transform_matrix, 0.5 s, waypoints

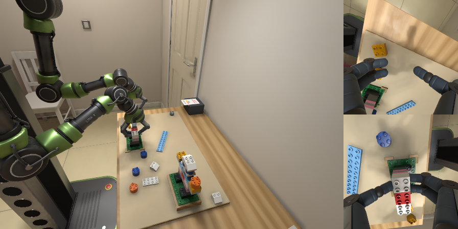R 387 -2 80, -5 0 -100, -100 -6 5, 25, tips 0 -20 127, 12 22 130, -12 22 129. L 402 249 74, 0 0 -100, 92 38 0, 48, tips 0 33 129, 12 -32 130, -12 -32 130. Base. Camera 409 -617 601, 21 81 -55, 97 -22 5
right matrix: 0.056 -0.997 -0.055 0.387 -0.998 -0.056 -0.001 -0.002 -0.002 0.055 -0.999 0.080; gripper: 0.025; thumb: 0.000 -0.020 0.127; index: 0.012 0.022 0.130; middle: -0.012 0.022 0.129
left matrix: -0.380 0.925 -0.004 0.402 0.925 0.380 -0.003 0.249 -0.002 -0.004 -1.000 0.074; gripper: 0.048; thumb: 0.000 0.033 0.129; index: 0.012 -0.032 0.130; middle: -0.012 -0.032 0.130
base: 0.000 0.000 0.000

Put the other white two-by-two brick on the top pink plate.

right matrix: 0.063 -0.997 -0.048 0.387 -0.998 -0.063 -0.005 -0.002 0.002 0.048 -0.999 0.082; gripper: 0.011; thumb: 0.000 -0.018 0.126; index: 0.012 0.020 0.129; middle: -0.012 0.020 0.129
left matrix: -0.533 0.846 -0.014 0.441 0.846 0.532 -0.013 0.250 -0.003 -0.019 -1.000 0.069; gripper: 0.047; thumb: 0.000 0.032 0.129; index: 0.012 -0.033 0.130
base: 0.000 0.001 0.000
